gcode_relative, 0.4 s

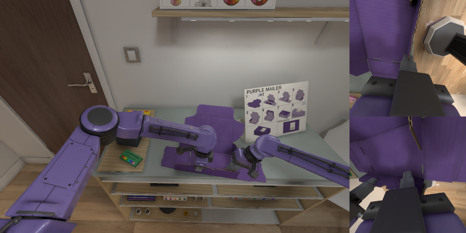R 526 -139 857, -3 42 -91, 6 -90 -42, 0. L 489 -1 871, 1 0 -100, -100 -7 -1, 3. Base. Head 14 41. Camera 131 21 1466, 74 19 -65, 24 -97 0

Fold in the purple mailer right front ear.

T1 G91 G1 X18.5 Y-15.0 Z53.2 A-0.4 B-0.8 C2.4 S0.0
T2 G91 G1 X0.0 Y0.0 Z0.0 A0.0 B0.0 C0.0 S0.0
